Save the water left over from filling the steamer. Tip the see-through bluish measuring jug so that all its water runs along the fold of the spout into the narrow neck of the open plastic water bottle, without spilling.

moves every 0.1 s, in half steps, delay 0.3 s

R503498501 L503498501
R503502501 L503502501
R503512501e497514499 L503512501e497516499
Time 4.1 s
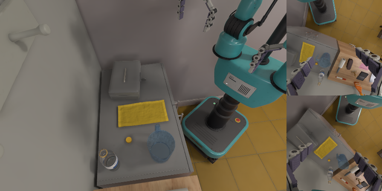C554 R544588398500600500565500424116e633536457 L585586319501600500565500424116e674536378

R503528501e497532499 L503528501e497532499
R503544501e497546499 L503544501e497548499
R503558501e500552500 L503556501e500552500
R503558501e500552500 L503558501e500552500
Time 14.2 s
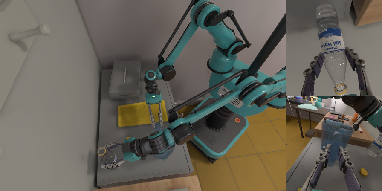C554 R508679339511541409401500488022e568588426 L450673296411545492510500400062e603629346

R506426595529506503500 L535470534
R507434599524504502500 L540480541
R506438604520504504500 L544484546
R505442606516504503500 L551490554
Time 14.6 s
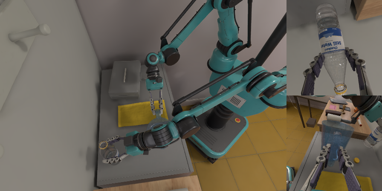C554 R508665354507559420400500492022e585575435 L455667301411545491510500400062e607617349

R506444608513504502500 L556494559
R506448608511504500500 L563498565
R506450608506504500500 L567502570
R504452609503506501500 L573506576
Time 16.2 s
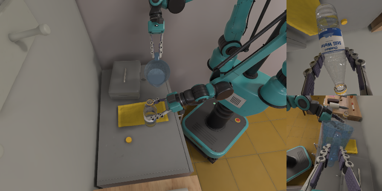C554 R510634415499570428400500501022e614566450 L503674353411545491510500400062e633580372

R503480497 L524504526
L515500514
hold
L504496501
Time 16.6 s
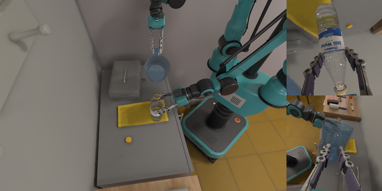C554 R510630415499570428400500501022e616566450 L508676359411545491510500401062e635578375

hold
hold
hold
R502488495504500501500
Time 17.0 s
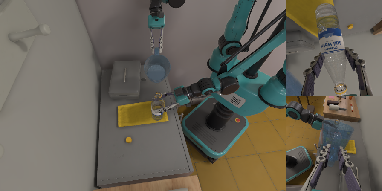C554 R510630415499570428400500501022e616566450 L509676360411545491510500400062e635578376

R504480488508500499500
R504470475515500499500
R503464467521500499500
R503460459525500500500
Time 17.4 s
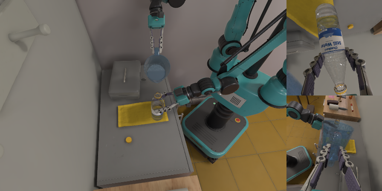C554 R510629414499571430400500501022e616566450 L509676360411545491510500400062e635578376

R503458454530500500500
R503460453530500500500
R502462451530500500500
R501468453527500499500
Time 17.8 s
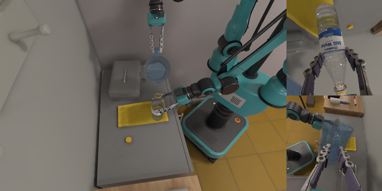C554 R510623408500582442400500501022e618566450 L509676360411545491510500400062e635578376

R502474457525500500500
R502480463523500498500
R503482467519500500500
R503486473515500499500
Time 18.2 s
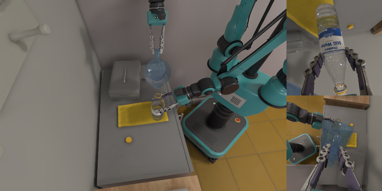C554 R510618400500591458400501501022e615566448 L509676360411545491510500400062e635578376

R504490480513500500500
R504492486
R505492490506500500500
R502494495
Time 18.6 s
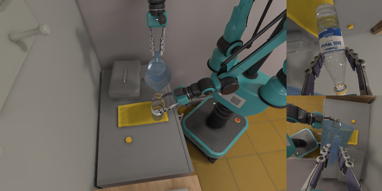C554 R510616395501595469400501502022e611566446 L509676360411545491510500400062e635578376

hold
R504496499
hold
hold
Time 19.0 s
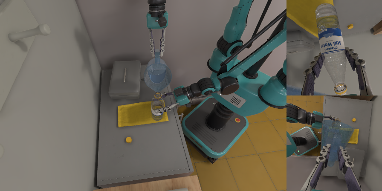C554 R510616393501596472400501502022e610566446 L509676360411545491510500400062e635578376

hold
hold
hold
hold
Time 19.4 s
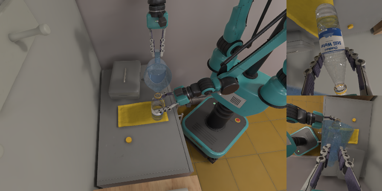C554 R510616393501596471400501502022e610566446 L509676360411545491510500400062e635578376

hold
hold
hold
hold
